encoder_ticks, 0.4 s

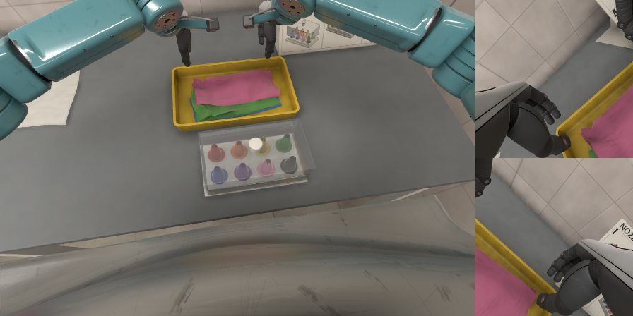R joints 74 33 -73 92 40 -74 59, 594 -156 137, 0 0 -100, 100 0 0, 32, tips 15 23 124, 21 70 125, 4 70 125. L joints 76 16 -77 82 37 -78 65, 595 44 138, 0 0 -100, -100 0 0, 31, tips 15 -23 124, 21 -70 126, 4 -69 126. Torso joints 334. Base. Head -9 66. Camera 118 -11 546, 40 -6 -91, -15 -99 0
2887,2422,1216,3092,2507,1203,2714,32,15,23,124,21,70,125,4,70,125,2916,2232,1177,2986,2467,1162,2790,31,15,-23,124,21,-70,126,4,-69,126,334,0,0,2048,1950,2797

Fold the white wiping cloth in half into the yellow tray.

2888,2420,1215,3092,2506,1201,2715,32,15,23,124,21,71,125,4,71,125,2916,2235,1178,2988,2467,1163,2789,31,15,-24,124,21,-71,126,4,-70,126,334,0,58,2049,1950,2797
